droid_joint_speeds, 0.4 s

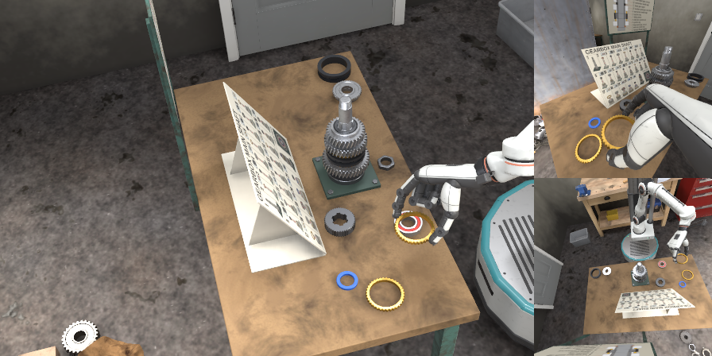R joints -36 9 91 -66 66 104, 682 278 152, 47 32 -82, 57 -82 1, 57, tips 21 14 177, 21 119 178, 9 64 89, -14 60 80, -31 59 73. Torso joints 237. Camera 1065 1255 1510, -4 -66 -75, -98 15 -9

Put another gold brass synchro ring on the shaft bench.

[-0.33, 0.28, 0.01, -0.22, 0.07, 0.49, 0.70, 0.000, 0.000, 0.000, 0.000, 0.000, 0.000, 0.000, 0.000, 0.000, 0.000, 0.000, 0.000, 0.000, 0.000, 0.000, 0.000]
